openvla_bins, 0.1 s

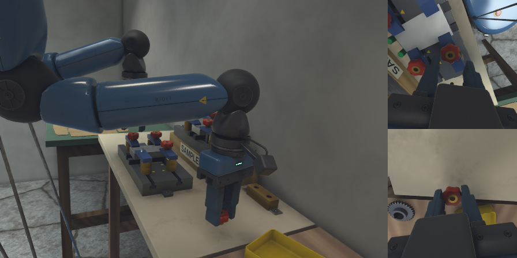R 49 155 513, -9 96 27, 76 -11 65, 30. L -172 -9 797, -8 96 27, -98 -12 14, 40. Base. Camera 1046, 8 -96 -27

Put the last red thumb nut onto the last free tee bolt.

123 113 133 129 113 124 0 124 121 146 128 125 127 110 128 128 128
